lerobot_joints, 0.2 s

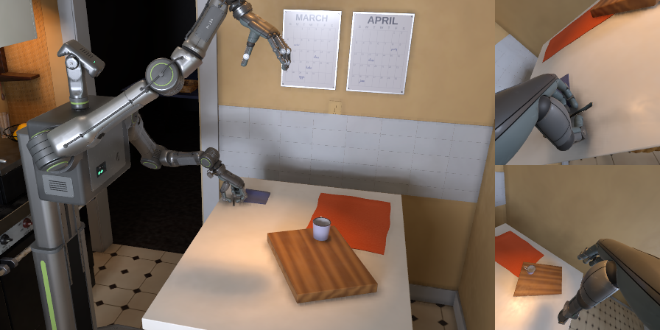R joints 123 6 31 13 -113 27, 708 57 1666, 0 0 -100, 100 0 0, 114, tips 18 -13 147, 25 124 148, 5 125 149, -15 125 145, -33 123 122. L joints -7 44 119 27 -72 30, 484 494 914, -1 0 -100, -98 -20 1, 8, tips 21 -36 127, 21 -73 129, 8 -52 87, -12 -48 78, -25 -46 70. Torso joints 869. Camera 1033 -1508 1992, -22 89 -39, 97 24 1
{"right_j1.pos": 122.9, "right_j2.pos": 6.0, "right_j3.pos": 31.4, "right_j4.pos": 13.4, "right_j5.pos": -112.9, "right_j6.pos": 27.3, "right_grip.pos": 100, "right_thumb_x.pos": 17.7, "right_thumb_y.pos": -12.7, "right_thumb_z.pos": 147.0, "right_index_x.pos": 25.1, "right_index_y.pos": 124.1, "right_index_z.pos": 148.4, "right_middle_x.pos": 4.7, "right_middle_y.pos": 124.6, "right_middle_z.pos": 149.1, "right_ring_x.pos": -14.9, "right_ring_y.pos": 125.1, "right_ring_z.pos": 144.7, "right_little_x.pos": -33.4, "right_little_y.pos": 123.0, "right_little_z.pos": 122.4, "left_j1.pos": -6.9, "left_j2.pos": 43.9, "left_j3.pos": 118.5, "left_j4.pos": 27.1, "left_j5.pos": -71.6, "left_j6.pos": 29.8, "left_grip.pos": 7, "left_thumb_x.pos": 21.0, "left_thumb_y.pos": -36.4, "left_thumb_z.pos": 127.3, "left_index_x.pos": 21.3, "left_index_y.pos": -73.2, "left_index_z.pos": 129.1, "left_middle_x.pos": 7.6, "left_middle_y.pos": -51.6, "left_middle_z.pos": 87.2, "left_ring_x.pos": -12.1, "left_ring_y.pos": -47.7, "left_ring_z.pos": 77.9, "left_little_x.pos": -25.4, "left_little_y.pos": -46.4, "left_little_z.pos": 70.1, "t1.pos": 868.6}

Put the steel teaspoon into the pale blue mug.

{"right_j1.pos": 122.9, "right_j2.pos": 6.0, "right_j3.pos": 31.5, "right_j4.pos": 13.4, "right_j5.pos": -112.9, "right_j6.pos": 27.3, "right_grip.pos": 100, "right_thumb_x.pos": 17.7, "right_thumb_y.pos": -12.6, "right_thumb_z.pos": 147.0, "right_index_x.pos": 25.1, "right_index_y.pos": 124.1, "right_index_z.pos": 148.4, "right_middle_x.pos": 4.7, "right_middle_y.pos": 124.6, "right_middle_z.pos": 149.1, "right_ring_x.pos": -14.9, "right_ring_y.pos": 125.1, "right_ring_z.pos": 144.7, "right_little_x.pos": -33.4, "right_little_y.pos": 122.9, "right_little_z.pos": 122.4, "left_j1.pos": -7.0, "left_j2.pos": 43.7, "left_j3.pos": 118.5, "left_j4.pos": 26.9, "left_j5.pos": -71.6, "left_j6.pos": 29.8, "left_grip.pos": 8, "left_thumb_x.pos": 21.0, "left_thumb_y.pos": -36.4, "left_thumb_z.pos": 128.3, "left_index_x.pos": 21.0, "left_index_y.pos": -75.1, "left_index_z.pos": 129.3, "left_middle_x.pos": 7.6, "left_middle_y.pos": -51.6, "left_middle_z.pos": 88.8, "left_ring_x.pos": -12.1, "left_ring_y.pos": -47.7, "left_ring_z.pos": 78.9, "left_little_x.pos": -24.6, "left_little_y.pos": -46.4, "left_little_z.pos": 70.5, "t1.pos": 868.6}
